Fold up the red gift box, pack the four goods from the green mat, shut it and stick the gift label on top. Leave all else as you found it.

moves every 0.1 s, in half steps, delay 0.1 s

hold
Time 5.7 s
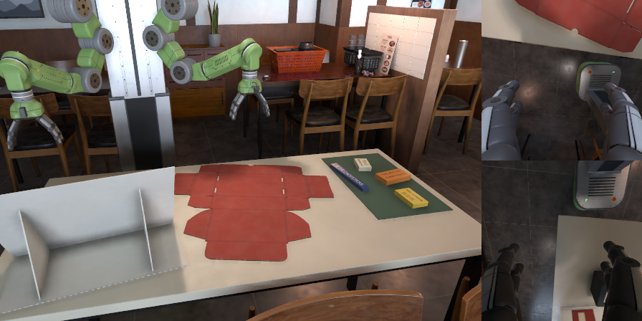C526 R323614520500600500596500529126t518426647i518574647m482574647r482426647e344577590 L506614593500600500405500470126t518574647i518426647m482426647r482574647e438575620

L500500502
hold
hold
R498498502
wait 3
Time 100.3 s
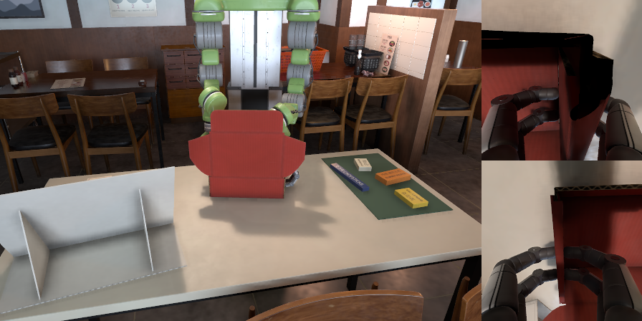C526 R473644520499598482600500494005t519488629i518509629m482509629r482488629e468608603 L534658517505598481600494493008t518512628i518489623m482490626r482513628e552608602

L499480494502500502500t500503499i500496500m500497500r500503499
L499472496501500506500i500498500
L500466500501500508500i500501500
L500464502501500506500t500503502i500500503m500496502r500502502
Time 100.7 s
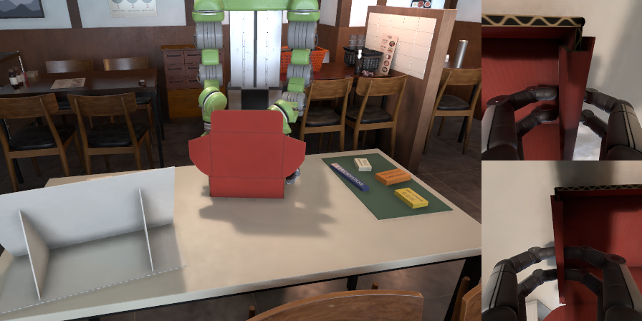C526 R473644520499598482600500494005t519488629i518509629m482509629r482488629e468608603 L533653516503598482600496493014t518515627i518485623m482487626r482516627e552606600

L500464500501500506500i500497505m500495503r500502502
L500478500t501503503i500495506r500503503
L502492498500500502500m500496502
Li500497503m500498502
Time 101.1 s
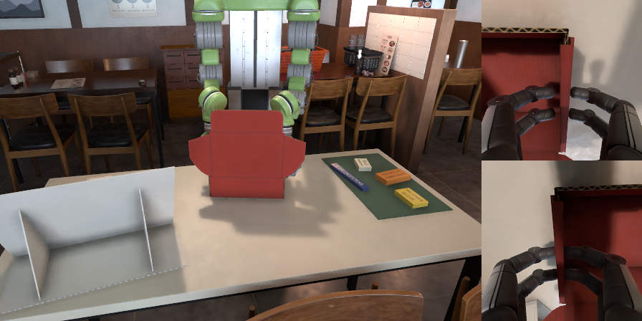C526 R473644520499598482600500494005t519488629i518509629m482509629r482488629e468608603 L533647517499598483600500493019t518518629i518483628m482483629r482518629e553604600

hold
Lt500501500m500499501
hold
L500502500
hold
L498502500
hold
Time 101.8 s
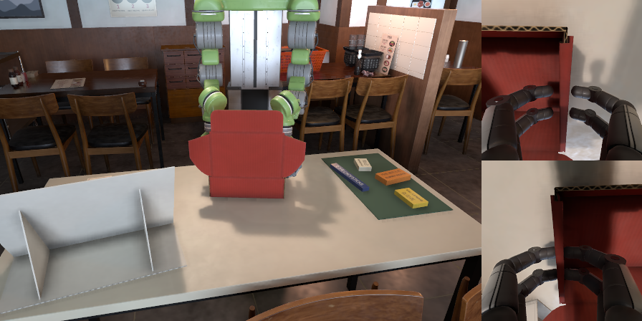C526 R473644520499598482600500494005t519488629i518509629m482509629r482488629e468608603 L533647516499598483600500493024t519520630i518481631m482480631r482520631e553604599

hold
L502500500
L502482498502500500500
L503448495506500499500
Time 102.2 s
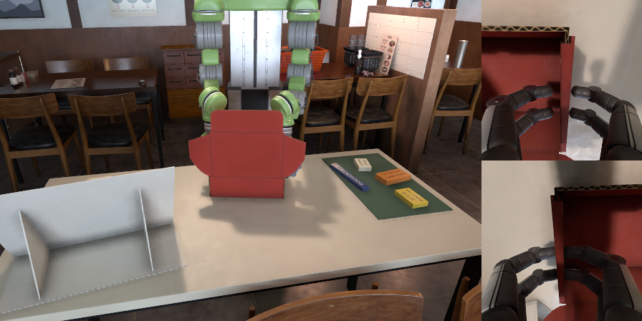C526 R473644520499598482600500494005t519488629i518509629m482509629r482488629e468608603 L533647517499599483600500493024t519520630i518481631m482480631r482520631e553604599

L503432493510500500500
L497448496512500500500
L486472500510500500500
L470490501506500499500
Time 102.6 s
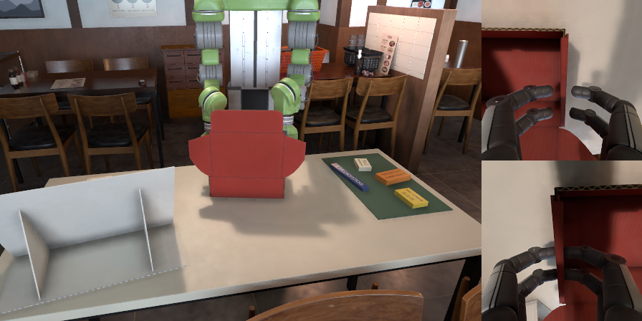C526 R473644520499598482600500494005t519488629i518509629m482509629r482488629e468608603 L533635516499599489600500493024t519520630i518481631m482480631r482520631e552597594

L470504501
L482516501
L494520501
L500522502
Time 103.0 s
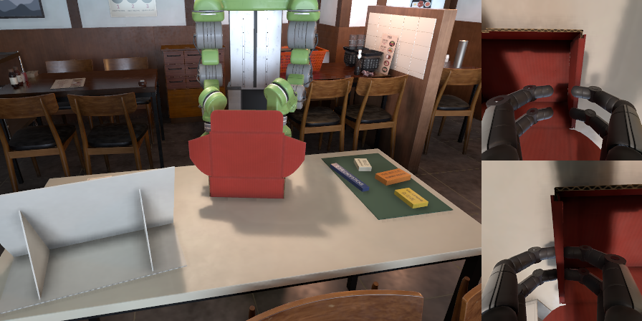C526 R473644520499598482600500494005t519488629i518509629m482509629r482488629e468608603 L528636516500600491600500493024t519520630i518481631m482480631r482520631e549596592

L501524504
L501530506
L501530506t500501503
L499528506t500502505
